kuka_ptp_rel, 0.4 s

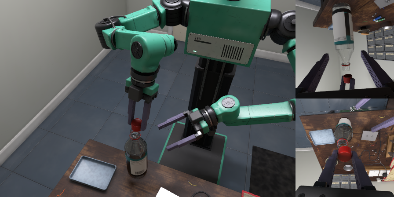R joints 76 47 -66 116 72 -101 72, 501 -161 1032, 26 -4 -97, 16 99 0, 33. L joints 44 44 -92 112 -33 -23 86, 443 -86 929, 58 -74 -34, 79 61 -1, 80. Torso joints 774. Camera 878 26 1540, -67 -27 -70, -37 93 0

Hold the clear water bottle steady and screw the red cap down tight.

R: PTP_REL {A1 -0.43, A2 1.09, A3 0.24, A4 0.03, A5 -0.05, A6 0.52, A7 -0.98}
R: GRIP(23.5)
L: PTP_REL {A1 0.26, A2 -1.68, A3 -0.27, A4 -1.16, A5 0.61, A6 -0.54, A7 -0.47}
